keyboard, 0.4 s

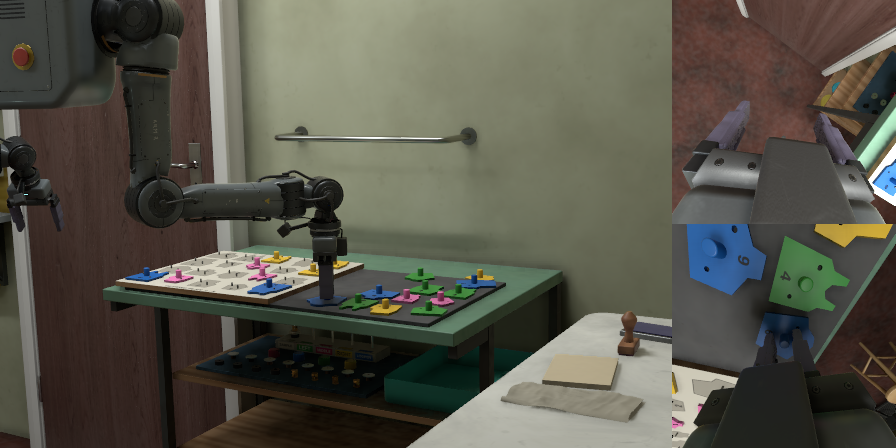R -34 470 2034, 0 100 0, -3 0 -100, 25. L -757 372 2448, 6 91 42, 99 0 -14, 94. Base. Camera 503, 0 16 99, 100 3 0

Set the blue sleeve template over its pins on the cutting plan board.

R> f1 x25
